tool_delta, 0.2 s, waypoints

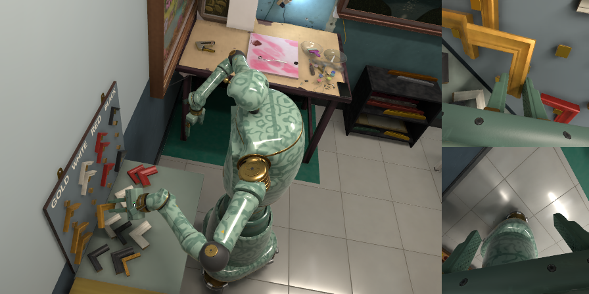R 27 1397 1377, 0 100 -1, 56 1 83, 110. L -260 1179 719, -90 42 9, -18 -58 80, 22. Base. Camera 1389, 9 74 67, 99 -12 0

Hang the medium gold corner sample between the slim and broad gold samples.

R500500500 L547487503489516496478
